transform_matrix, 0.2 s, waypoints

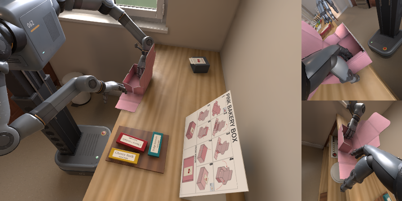R 371 -28 945, 9 9 -99, 66 74 12, 96, tips 17 -13 122, 29 105 124, 6 107 125, -18 107 121. L 505 287 872, 2 9 -100, 24 97 10, 56, tips 17 -10 124, 27 -82 125, 6 -83 125, -16 -84 121. Base. Camera 587 -649 1605, 0 67 -74, 100 4 3
right matrix: -0.746 0.660 0.087 0.371 0.666 0.741 0.089 -0.028 -0.005 0.124 -0.992 0.945; gripper: 0.096; thumb: 0.017 -0.013 0.122; index: 0.029 0.105 0.124; middle: 0.006 0.107 0.125; ring: -0.018 0.107 0.121
left matrix: -0.970 0.244 0.024 0.505 0.245 0.965 0.093 0.287 -0.001 0.096 -0.995 0.872; gripper: 0.056; thumb: 0.017 -0.010 0.124; index: 0.027 -0.082 0.125; middle: 0.006 -0.083 0.125; ring: -0.016 -0.084 0.121
base: 0.000 0.000 0.000

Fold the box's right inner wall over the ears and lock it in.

right matrix: -0.751 0.616 0.238 0.303 0.661 0.701 0.269 -0.071 -0.001 0.360 -0.933 0.885; index: 0.029 0.106 0.123; middle: 0.006 0.107 0.124
left matrix: -0.972 0.232 0.033 0.508 0.234 0.964 0.127 0.289 -0.002 0.131 -0.991 0.856; gripper: 0.063; index: 0.028 -0.094 0.125; middle: 0.006 -0.086 0.126; ring: -0.015 -0.083 0.121
